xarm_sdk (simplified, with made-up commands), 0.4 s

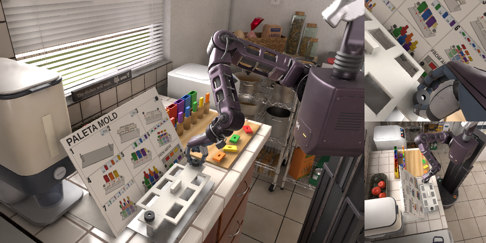R 435 -16 77, 0 1 -100, 94 -33 0, 19, tips 11 22 104, 21 53 105, 5 55 105, -8 34 52, -17 33 47. Base. Camera 473 739 643, 2 -88 -48, -100 -4 3
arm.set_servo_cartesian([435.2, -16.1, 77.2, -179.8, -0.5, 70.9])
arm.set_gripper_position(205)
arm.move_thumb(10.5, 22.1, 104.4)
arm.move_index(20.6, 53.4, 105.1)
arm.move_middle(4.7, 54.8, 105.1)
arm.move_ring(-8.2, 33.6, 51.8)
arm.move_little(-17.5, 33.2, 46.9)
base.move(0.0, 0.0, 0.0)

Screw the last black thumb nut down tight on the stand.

arm.set_servo_cartesian([435.9, -16.4, 77.9, -179.9, -0.2, 60.5])
arm.set_gripper_position(42)
arm.move_thumb(16.5, 53.1, 91.4)
arm.move_index(17.8, 39.3, 99.8)
arm.move_middle(4.2, 40.2, 98.1)
arm.move_ring(-8.2, 34.0, 48.5)
arm.move_little(-17.7, 34.2, 43.9)
